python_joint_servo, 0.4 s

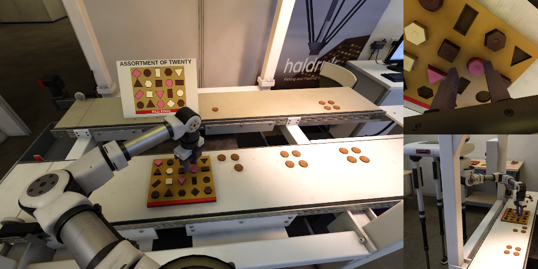R joints -57 85 90 113 94 92 78, 695 7 51, -1 0 -100, 72 -69 0, 36. Torso joints 617. Base. Head -4 42. Camera 253 -6 615, 74 -5 -67, -7 -100 0
arm.servo_j([-1.003, 1.485, 1.574, 1.969, 1.646, 1.602, 1.368])
arm.gripper.move(0.036)
torso.move(0.617)
base.move(0.000, 0.000, 0.000)
head.move(-0.068, 0.739)

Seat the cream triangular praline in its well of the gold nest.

arm.servo_j([-1.181, 1.498, 1.561, 1.968, 1.628, 1.610, 1.494])
head.move(-0.068, 0.741)
